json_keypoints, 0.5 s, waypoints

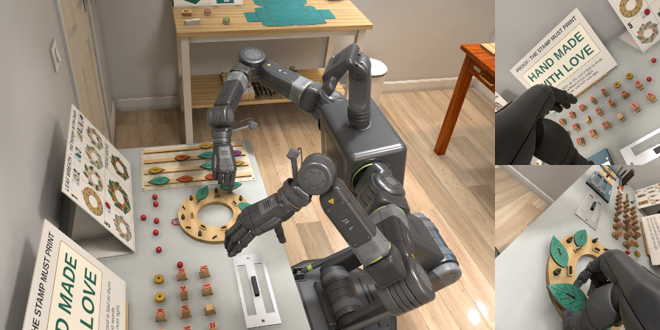R 416 -83 872, 0 2 -100, 2 100 2, 21, tips 14 20 124, 15 69 126, 7 43 69, -10 41 61, -22 40 56. L 425 385 1108, 2 0 -100, -100 0 -2, 96, tips 15 12 123, 21 -106 124, 4 -106 125, -13 -107 122, -28 -104 102. Base. Camera 597 1098 1898, -16 -77 -62, -98 17 3
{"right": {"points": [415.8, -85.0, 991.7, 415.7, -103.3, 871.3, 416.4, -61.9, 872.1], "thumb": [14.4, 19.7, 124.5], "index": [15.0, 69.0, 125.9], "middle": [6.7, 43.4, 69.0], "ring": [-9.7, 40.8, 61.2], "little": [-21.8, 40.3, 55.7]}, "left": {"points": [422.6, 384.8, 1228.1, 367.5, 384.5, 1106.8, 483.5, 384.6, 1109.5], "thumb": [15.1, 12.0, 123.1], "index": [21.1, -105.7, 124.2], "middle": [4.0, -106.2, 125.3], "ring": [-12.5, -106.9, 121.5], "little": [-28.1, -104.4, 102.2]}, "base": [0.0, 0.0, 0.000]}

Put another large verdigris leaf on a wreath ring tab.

{"right": {"points": [414.4, -84.0, 976.5, 414.8, -94.0, 856.2, 414.4, -67.5, 856.9], "thumb": [14.0, 25.0, 124.2], "index": [15.6, 63.9, 124.7], "middle": [6.6, 43.4, 69.0], "ring": [-9.8, 40.9, 60.9], "little": [-21.5, 40.3, 55.7]}, "left": {"points": [421.9, 384.4, 1228.7, 366.9, 384.0, 1107.3, 482.9, 384.1, 1110.2]}, "base": [0.0, -0.2, 0.000]}
